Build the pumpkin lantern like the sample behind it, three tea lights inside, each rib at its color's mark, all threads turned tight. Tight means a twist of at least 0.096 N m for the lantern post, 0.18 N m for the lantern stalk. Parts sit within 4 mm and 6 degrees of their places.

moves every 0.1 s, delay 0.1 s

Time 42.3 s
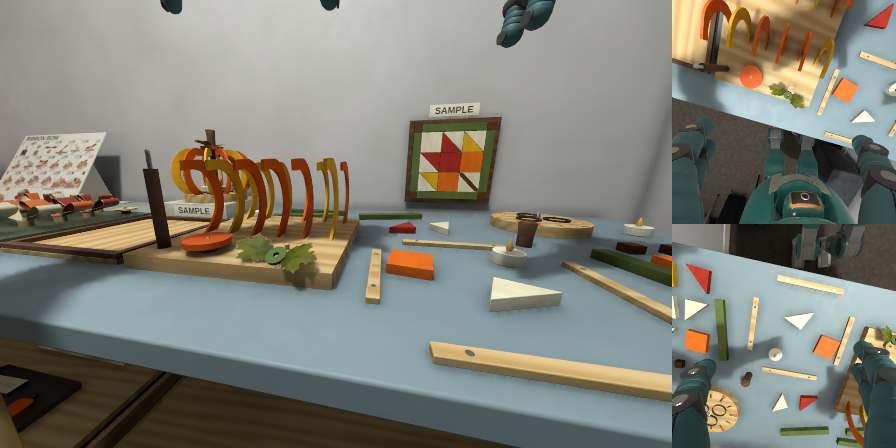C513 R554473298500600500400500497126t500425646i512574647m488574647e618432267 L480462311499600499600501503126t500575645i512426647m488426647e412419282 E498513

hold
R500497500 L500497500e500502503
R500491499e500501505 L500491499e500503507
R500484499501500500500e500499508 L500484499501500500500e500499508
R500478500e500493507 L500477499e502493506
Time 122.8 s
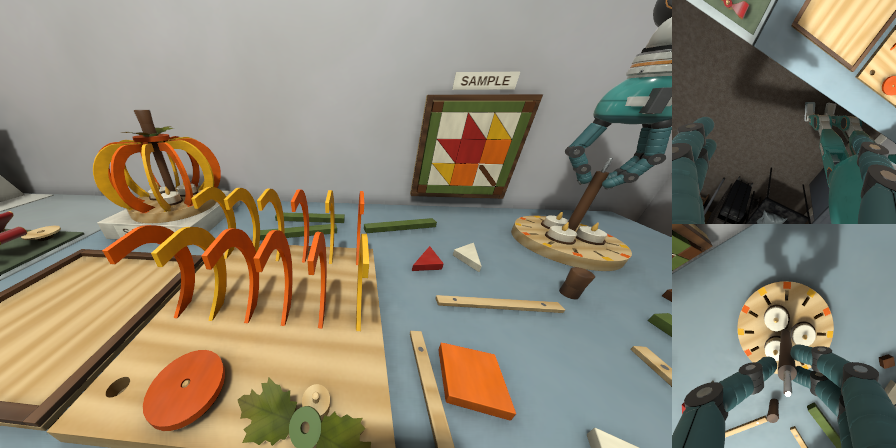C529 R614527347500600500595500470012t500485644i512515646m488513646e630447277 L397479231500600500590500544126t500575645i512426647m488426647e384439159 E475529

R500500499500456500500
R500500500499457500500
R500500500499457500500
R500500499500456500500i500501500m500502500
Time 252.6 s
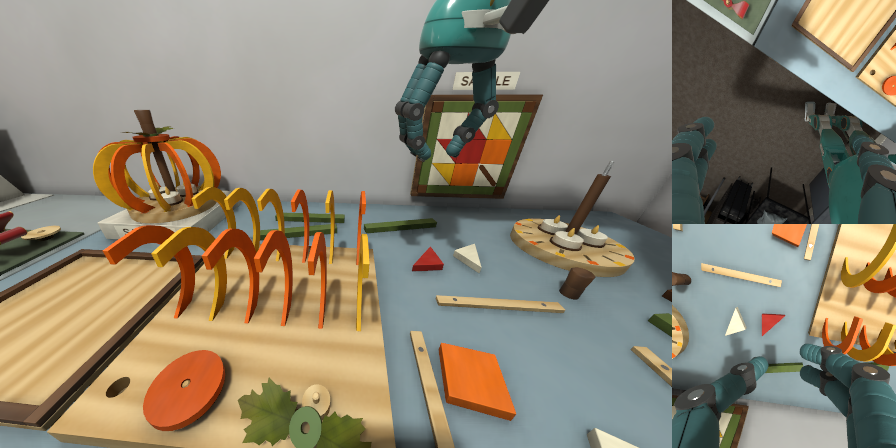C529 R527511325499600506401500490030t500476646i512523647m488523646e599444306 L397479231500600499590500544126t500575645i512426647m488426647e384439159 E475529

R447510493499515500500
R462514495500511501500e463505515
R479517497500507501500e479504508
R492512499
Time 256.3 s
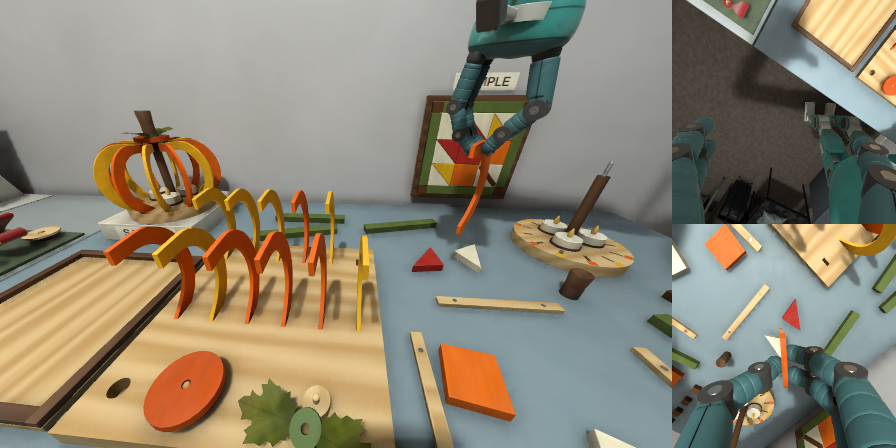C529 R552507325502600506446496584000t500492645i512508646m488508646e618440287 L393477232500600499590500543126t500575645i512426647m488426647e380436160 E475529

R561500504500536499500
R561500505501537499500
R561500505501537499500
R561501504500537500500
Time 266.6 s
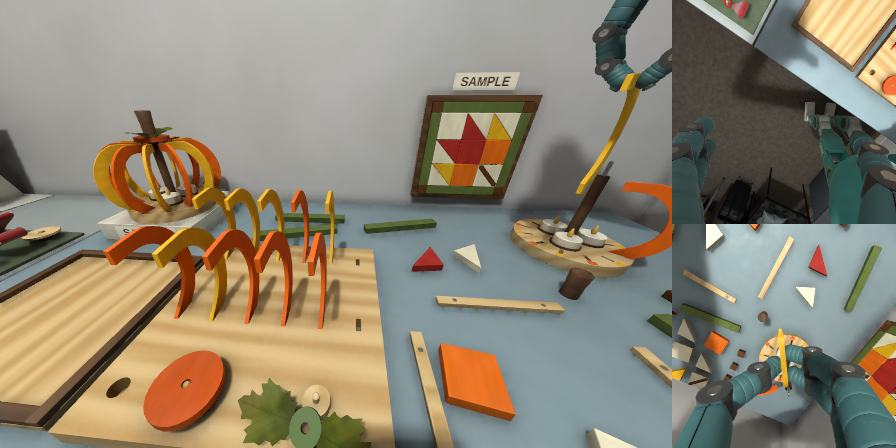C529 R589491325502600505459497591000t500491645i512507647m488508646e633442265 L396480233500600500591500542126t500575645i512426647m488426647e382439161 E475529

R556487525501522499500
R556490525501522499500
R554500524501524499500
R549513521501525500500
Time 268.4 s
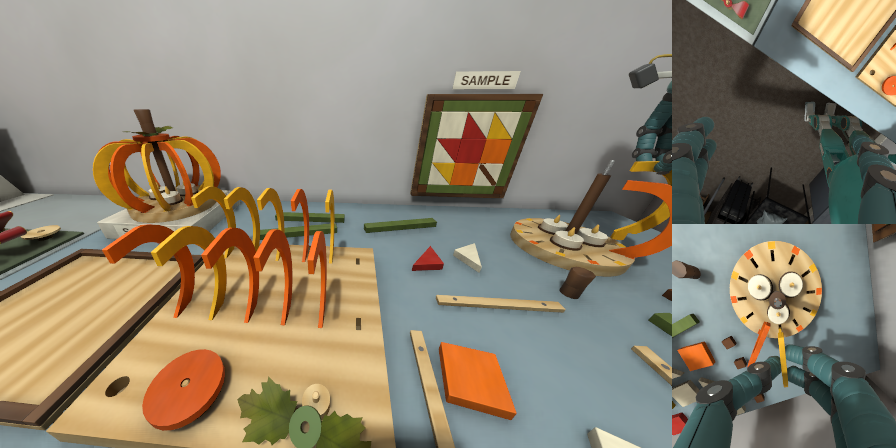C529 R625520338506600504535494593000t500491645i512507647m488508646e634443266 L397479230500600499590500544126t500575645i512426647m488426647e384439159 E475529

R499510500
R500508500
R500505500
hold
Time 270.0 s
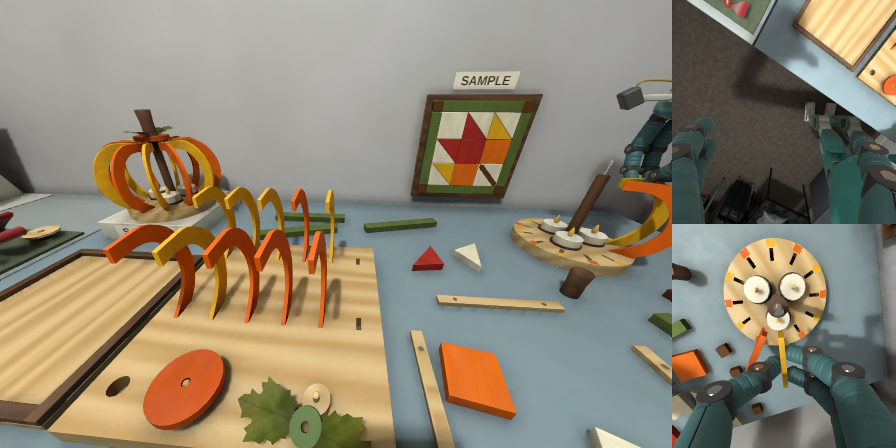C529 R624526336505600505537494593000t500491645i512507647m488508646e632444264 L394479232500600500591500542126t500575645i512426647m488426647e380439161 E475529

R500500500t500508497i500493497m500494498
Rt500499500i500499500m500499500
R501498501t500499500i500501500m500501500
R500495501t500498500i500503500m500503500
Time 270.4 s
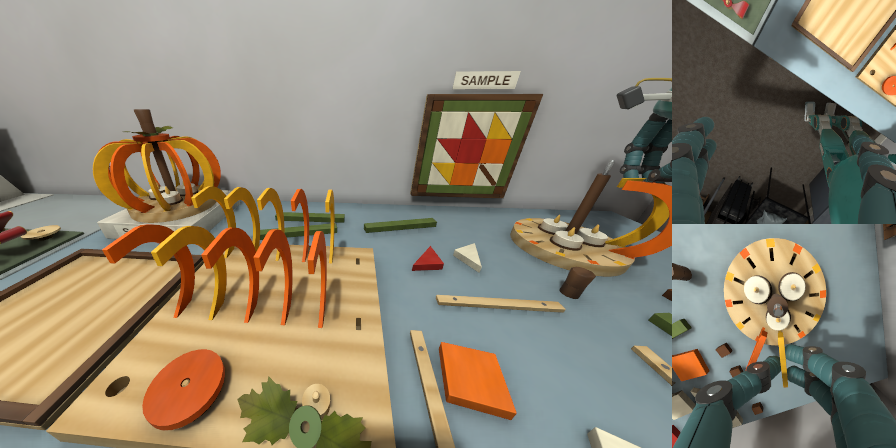C529 R624526336505600504537494593002t500489646i512508647m488509647e632444264 L394479232500600499591500542126t500575645i512426647m488426647e380439161 E475529

R496486499500498500500t500497499i500504499m500504499
R489478495500495500500t500492499i500510499m500508499
R473477488499488500500t500491500i500511500m500509500
R458481482499482500500i500508500
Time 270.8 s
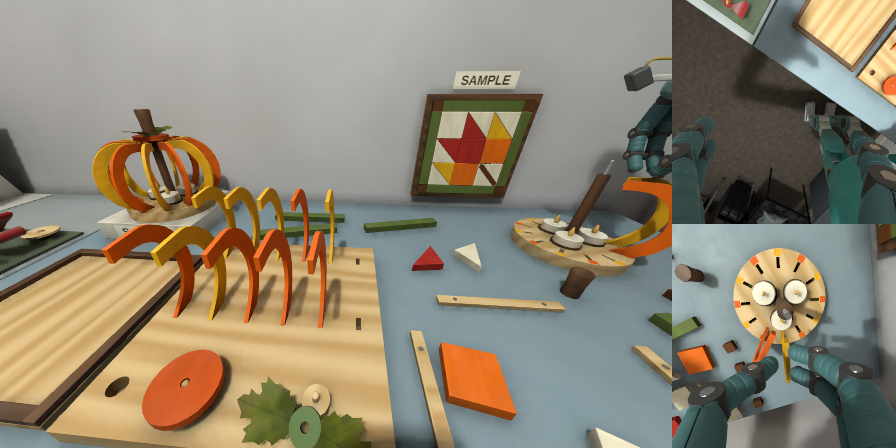C529 R619518336505600505527494596016t500483645i512516646m488516646e635443264 L397479230500600499590500544126t500575645i512426647m488426647e384439159 E475529

R448488479499478500500e503502495
R444494478499477500500
R442497480499477500500
R441499480498476500500
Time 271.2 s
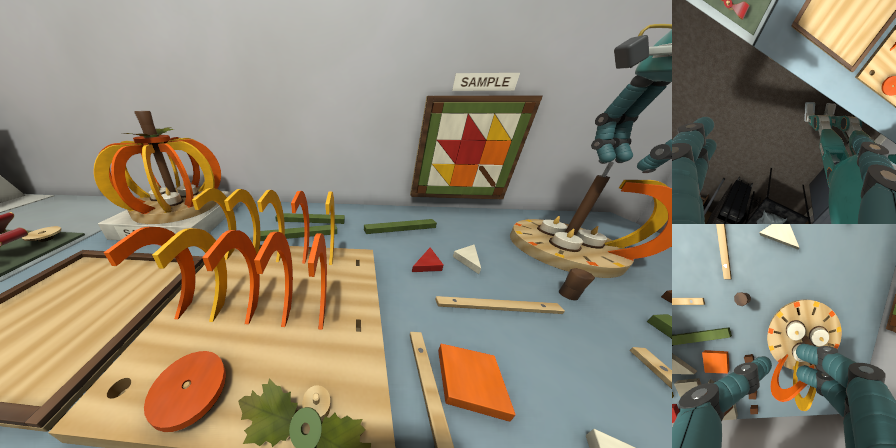C529 R593512326504600505494495600023t500479645i512520646m488519646e632441263 L393477232500600499590500543126t500575645i512426647m488426647e380436160 E475529

R440499481499476500500
R441499481499476500500
R442499482499476500500
R442500482499476501500
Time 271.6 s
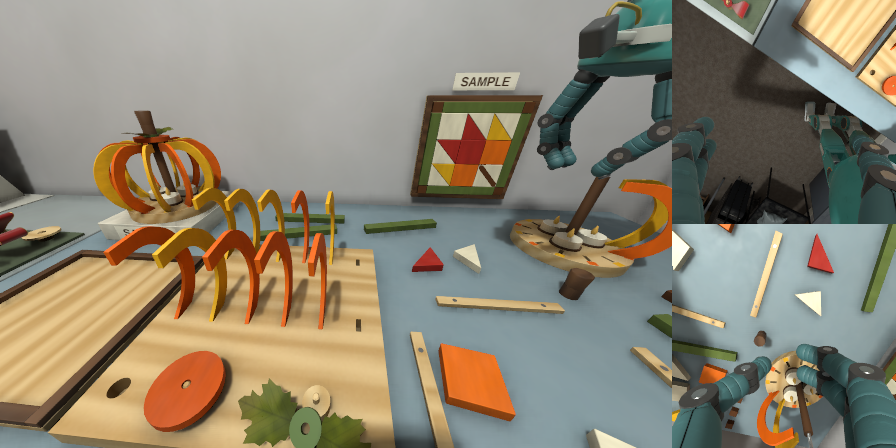C529 R567512318503600506458496591023t500479645i512520646m488520646e626440275 L393477232500600499590500543126t500575645i512426647m488426647e380436160 E475529

R442500481499476500500
R441500480499476500500
R441500481499476500500e460495542
R442501482499476500500e452495541
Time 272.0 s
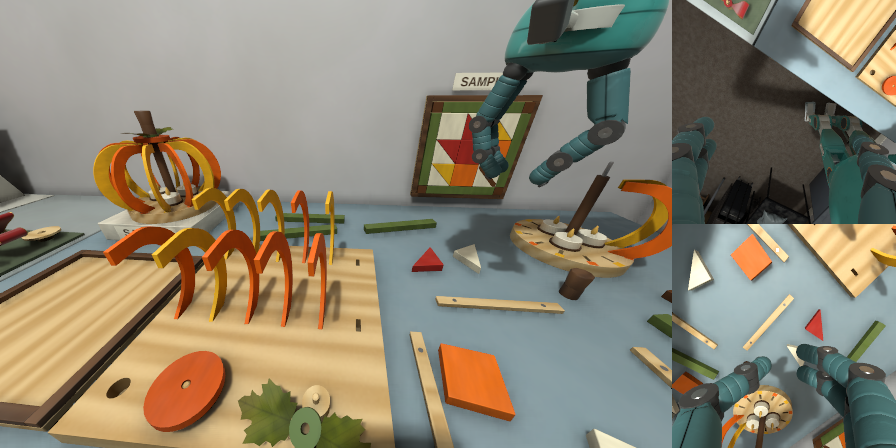C529 R542512309502600505429498570023t500479645i512520646m488520646e612439293 L393477232500600499590500543126t500575645i512426647m488426647e380436160 E475529

R441501481499476500500e447496539
R441502481499477500500e443498535
R440499481500476500500
R442501481500476500500
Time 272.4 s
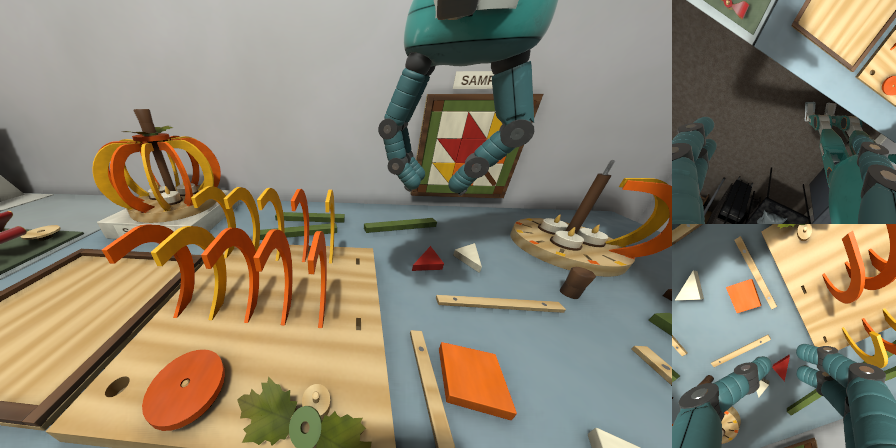C529 R519514301501600505408499539023t500479645i512520646m488520646e590440309 L397479230500600500590500544126t500575645i512426647m488426647e384439159 E475529

R445504482499478500500
R451506484500480500500
R465512488500485500500e459505507
R479516493500491500500
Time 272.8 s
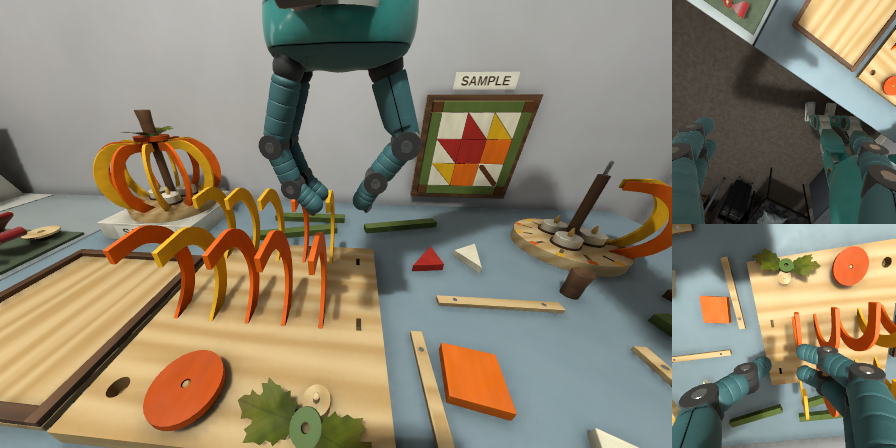C529 R499517294501600505401500511023t500479645i512520646m488520646e566442315 L397479231500600499590500544126t500575645i512426647m488426647e384439159 E475529

R491511497
R499504499500499501500
R501500500
hold
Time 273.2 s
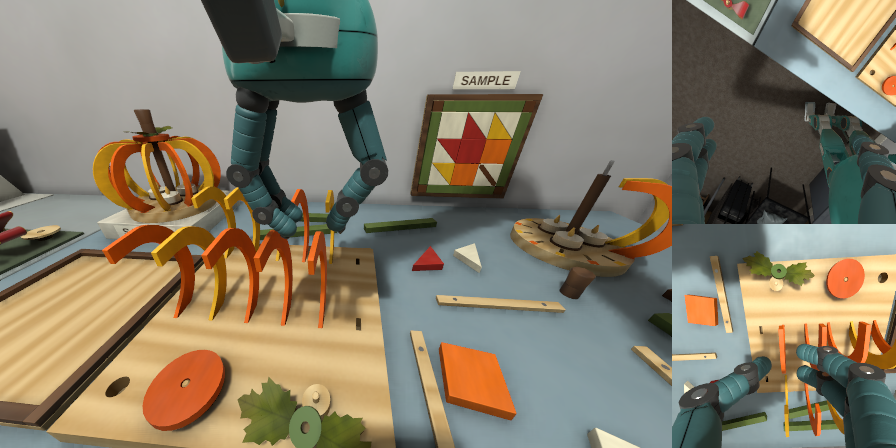C529 R496520293500600505400500507023t500479645i512520646m488520646e563443315 L397479230500600500590500544126t500575645i512426647m488426647e384439159 E475529

R500501501t500504500i500496500m500496500
R500507500t500505500i500495500
R501513500t500505500m500495500
R501514500t500505500i500495500m500495500
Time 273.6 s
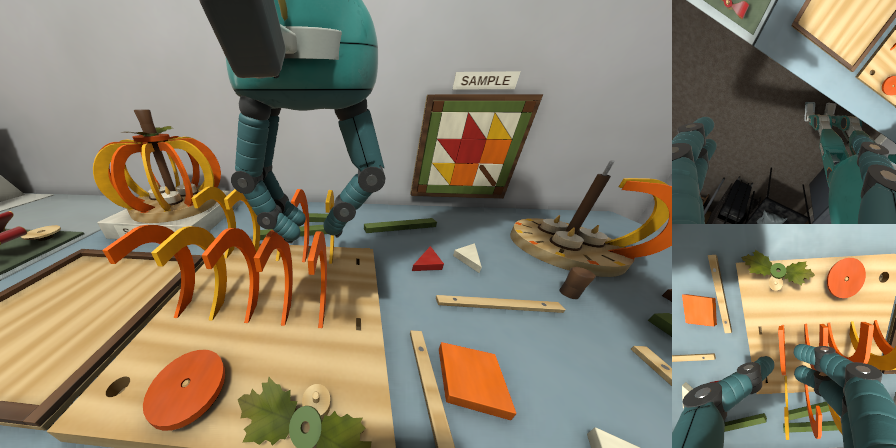C529 R495523293500600505400500509015t500484645i512516647m488516646e562445314 L394480232500600499591500542126t500575645i512426647m488426647e380439161 E475529

R500512500t500505500i500495500m500495500
R500507499t500505500i500495500m500495500
Rt500505500i500495500m500495500
R500500500t500505500i500495500m500495500
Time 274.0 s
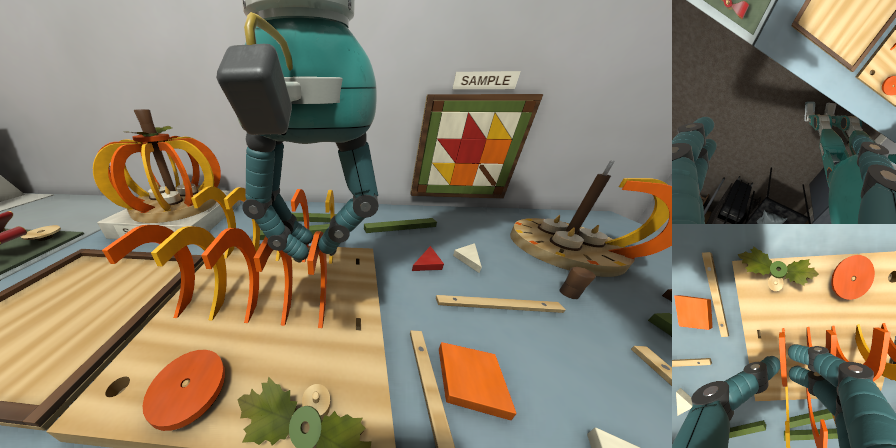C529 R496526293500600505400500507004t500489645i512511647m488511647e563447316 L397479231500600499590500544126t500575645i512426647m488426647e384439159 E475529

Rt500505500i500495500m500495500
Rt500503499i500498499m500498499
Rt500509496i500493497m500494497
R500496500t500515491i500489494m500489494
R500490500t500516491i500488494m500487494
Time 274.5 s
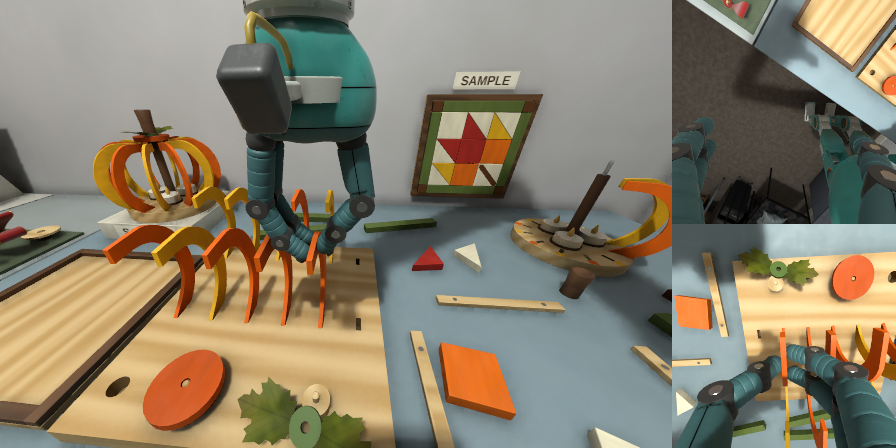C529 R495526293500600505400500509001t500491646i512509647m488509647e562447314 L394480232500600499591500542126t500575645i512426647m488426647e380439161 E475529

R500485500t500516491i500487494m500487494
R500483500500501500500t500516492
R500488501
hold
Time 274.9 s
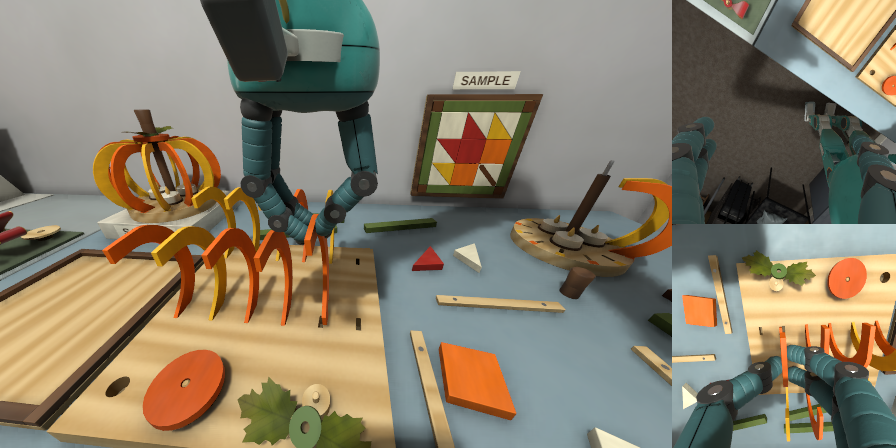C529 R496520293500600505400499508000t500492645i512508646m488509646e564443315 L397479230500600499590500544126t500575645i512426647m488426647e384439159 E475529

hold
hold
R508490502500501500500
R518479505500504500500
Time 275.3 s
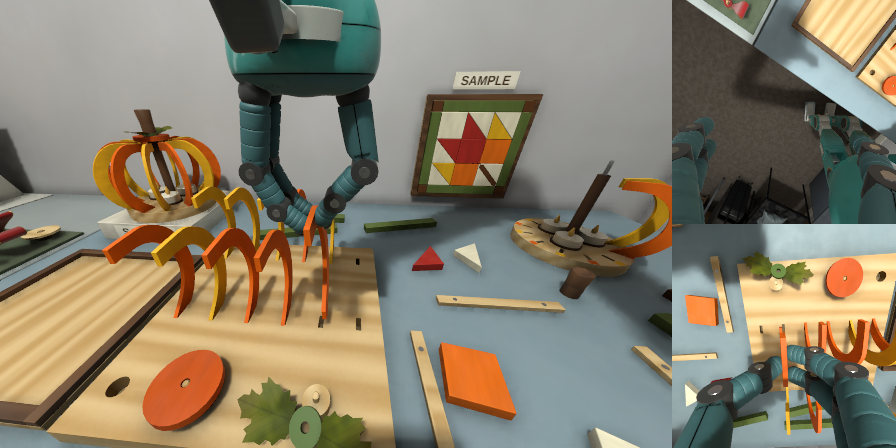C529 R498518294500600505400500509000t500492645i512508646m488509646e566443315 L397479231500600499590500544126t500575645i512426647m488426647e384439159 E475529

R535475510500508501500e543484489
R549477514500511501500e558486483
R557480517500512500500e565493478
R559482518500513500500e565495471
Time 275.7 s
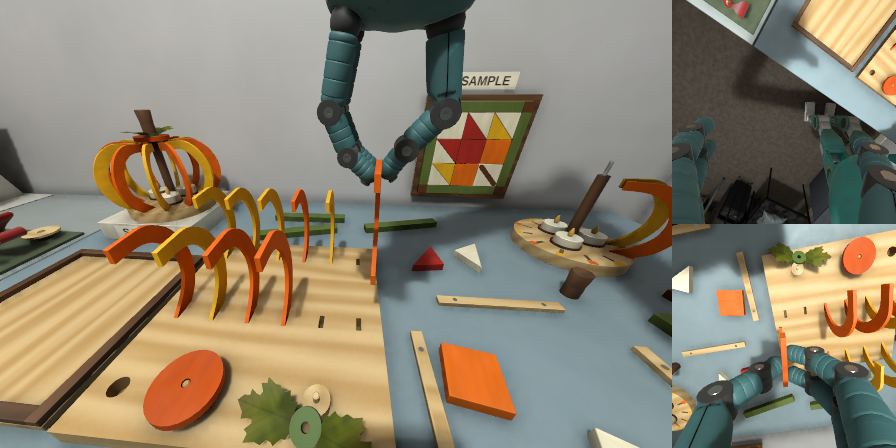C529 R517508300499600506403498523000t500492645i512508646m488509646e589437308 L397479230500600500590500544126t500575645i512426647m488426647e385439159 E475529

R560483518500513500500
R560482519500513500500
R560482519500513500500
R560482519500514500500
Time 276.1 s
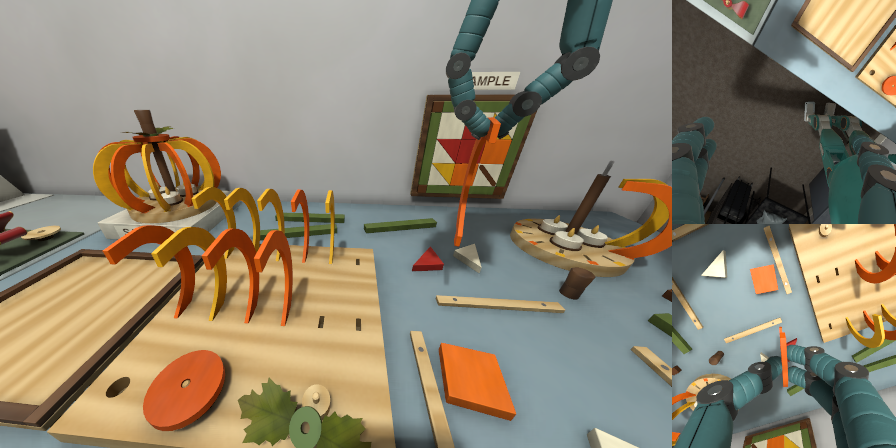C529 R543500308499600506409497542000t500492645i512508646m488509646e616438291 L397479230500600500590500544126t500575645i512426647m488426647e384439159 E475529

R560482518500514499500
R560482517500513499500
R561482517501513499500
R560483516501513500500
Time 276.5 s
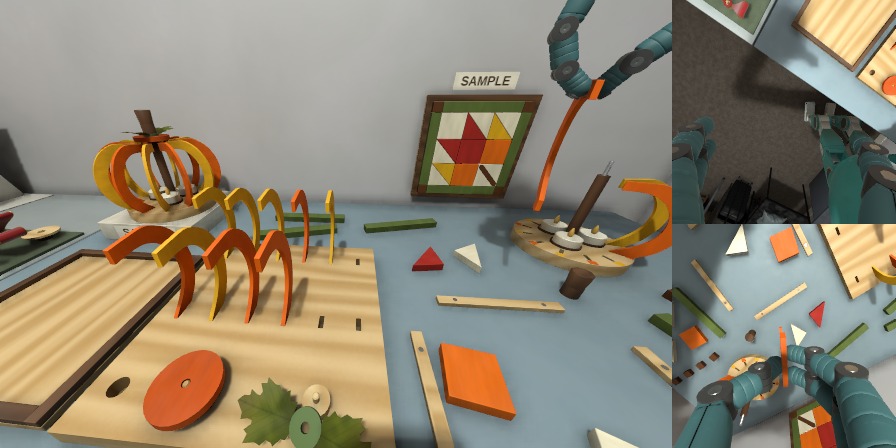C529 R569492316500600506420497559000t500492645i512508646m488509646e631441272 L397479230500600500590500544126t500575645i512426647m488426647e384439159 E475529

R561484516500514500500
R561484518500514499500e511507477
R560484523501514499500e507507486
R557486527501514500500
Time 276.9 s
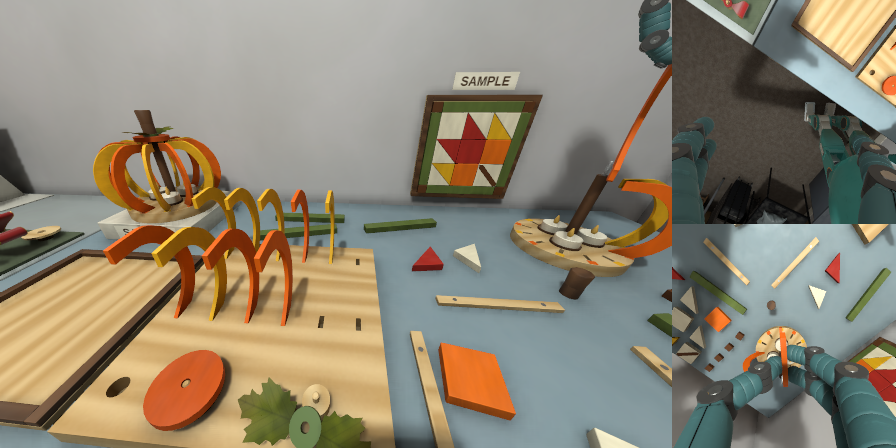C529 R595485322501600506435496576000t500492645i512508646m488509646e634444258 L394480232500600500591500542126t500575645i512426647m488426647e380439161 E475529

R555489531501514499500
R553494535501514499500
R548506537501516499500
R541521534501517499500
